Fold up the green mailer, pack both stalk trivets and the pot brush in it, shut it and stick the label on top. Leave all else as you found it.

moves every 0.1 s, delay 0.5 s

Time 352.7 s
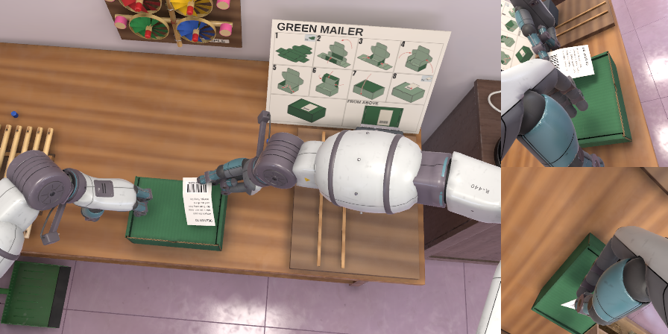C571 R468773335408539499539592500000t521550653i525565654m509555579e604681296 L423770316482598497405482476072t521488654i530396655m506396655e338713227

hold
R499503499506499504500 L506504498
R498506498513498507500 L513507496
R499507496516498509500 L518509495
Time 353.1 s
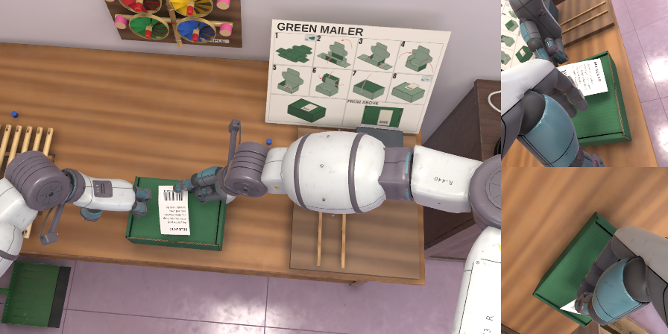C571 R458775332409541499541591500000t521550653i525565654m509555579e593679299 L422770316483598497405482476072t521488654i530396655m506396655e338713227

R499505496516498510500 L518508496501501500500
R499507495515497509500 L518509495501501500500
R498509496513498508500 L517510495
R499510498510499506500 L517509496501500500500
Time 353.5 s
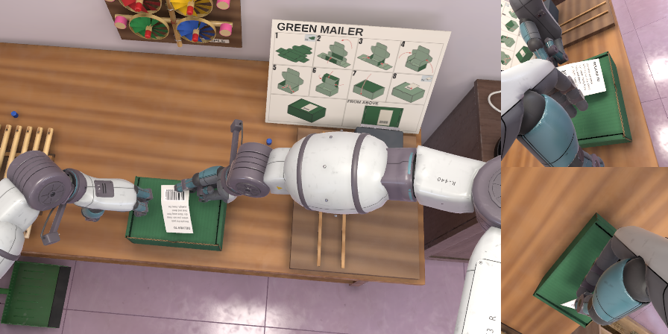C571 R458775332408539500539592503000t521550653i525565654m509555579e594679299 L424770316483598497405482476072t521488654i530396655m506396655e338713227

R500513499506499503500 L518509496
R500515499504500501500e504523496 L518508495
R499515499503500501500 L515508496
R500511500 L509506497
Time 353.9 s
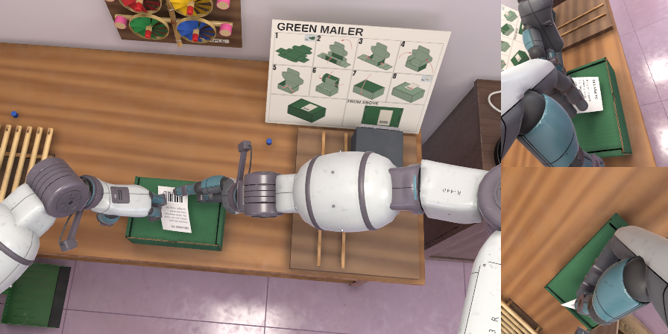C571 R457777330404527503527593525000t521550653i525565654m509555579e599684298 L431774314482598498404482477072t521488654i530396655m506396655e340716229

L504502499
hold
R500501499
L500500500500501500500
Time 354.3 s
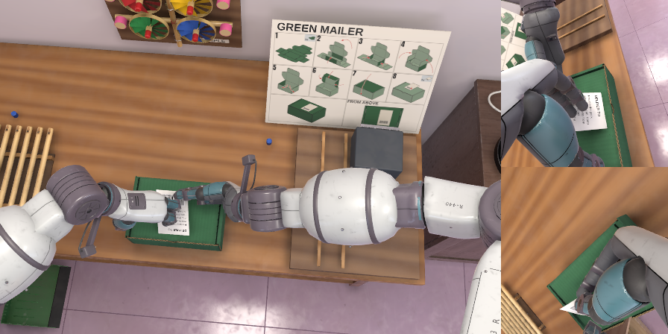C571 R457782330402521504521591535000t521550653i525565654m509555579e603698295 L438778312482598499404482477072t521488654i530396655m506396655e342720232

L500500500
L499506500
L497518500
Rt503509497 L497524499
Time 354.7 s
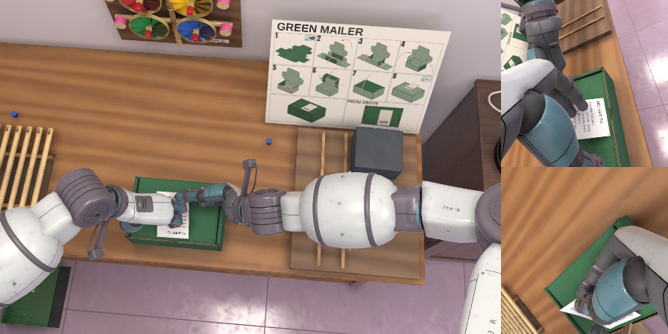C571 R457784330402520504521591537000t521550653i525565654m509555579e604701295 L441779312482598499404483477072t521488654i530396655m506396655e343721233

L497523499
L499519500
L500517500
L500516500
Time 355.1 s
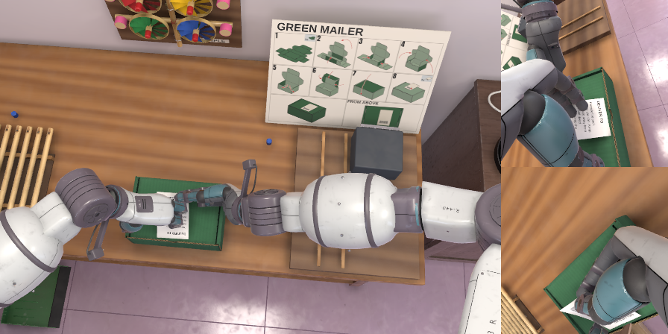C571 R457785330402521504521591537000t521550653i525565654m509555579e604701294 L441780312482598499404483477072t521488654i530396655m506396655e343722233

L500515501
L500512500
L499511499
hold
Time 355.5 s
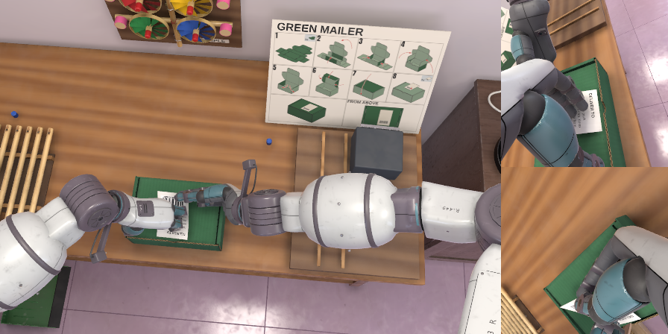C571 R457785330402521504521591537000t522550652i525565654m509555579e604701294 L440789312482598499404483477072t521488654i530396655m506396655e343724231

Li500495501
Li501494501
Rt502505499i501496499 Li501493501m499498501
Rt500501500i500500501 Li501492501
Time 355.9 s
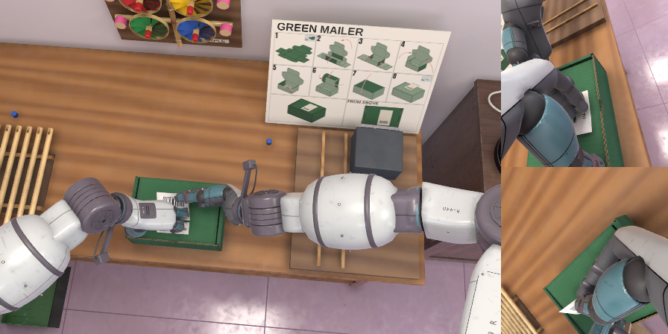C571 R457785330402521504521591537000t521550652i525566654m509555579e604701294 L440793312484599500404484477070t521488654i530399654m506397654e344726231

Rt500499500i500501500 Li500491501
Li500490501
Rt501499500i500501499 Lm500498500
Rt500498500i499502500 Li501489500m500498500
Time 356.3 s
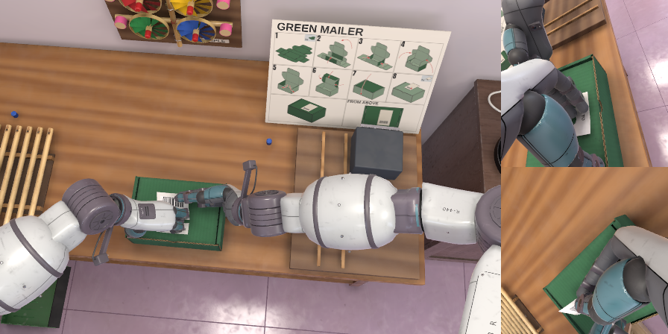C571 R457785330402520504521591537000t521550652i525566654m509555579e604702294 L440793312485599500404485477070t521488654i530400654m506397654e343726230

Rt500494500i499506500m500500501 Li501489500m500498500
Rt500491500i498511500m500500502 Li501488500
Rt500488500i498516499m500499508 Li501488500
Rt500490500i498516499m500499506 Li500487499
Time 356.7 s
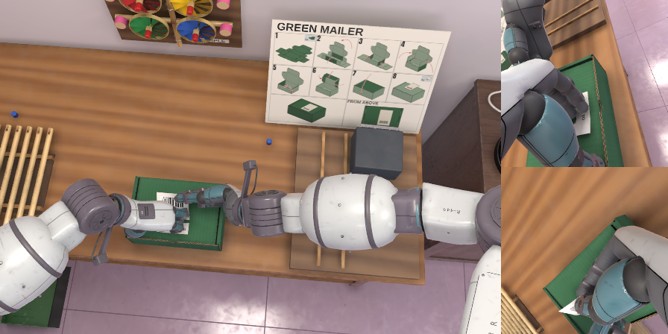C571 R457785329402520504521591537000t521549653i525567655m509555579e604702294 L440793312485599500404486477070t521488654i530400655m506396655e343726230

Ri498512499m500497506
Rm500498505 Li500486500
Ri499502500m500501506 Lm500501501
Rt500499501i500499501
